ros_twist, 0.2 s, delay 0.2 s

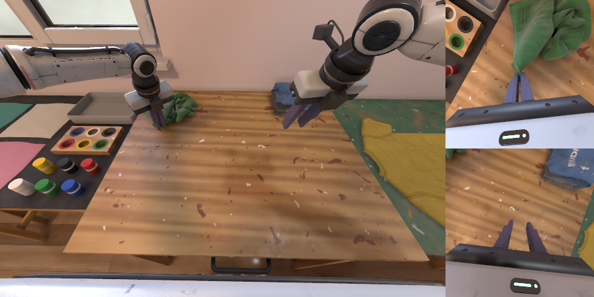R 495 -196 998, 31 6 -95, 17 -99 -1, 37. L 599 247 886, 17 15 -97, 66 -75 0, 6. Base. Camera 146 1 1303, 63 1 -77, 1 -100 0

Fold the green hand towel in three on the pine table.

right_twist: {linear: {x: 0.000, y: 0.000, z: 0.000}, angular: {x: 0.00, y: 0.00, z: 0.00}}
right_gripper: {position: 0.037}
left_twist: {linear: {x: -0.127, y: -0.068, z: 0.038}, angular: {x: -0.07, y: 0.08, z: -0.12}}
left_gripper: {position: 0.007}
cmd_vel: {linear: {x: 0.000, y: 0.000}, angular: {z: 0.00}}
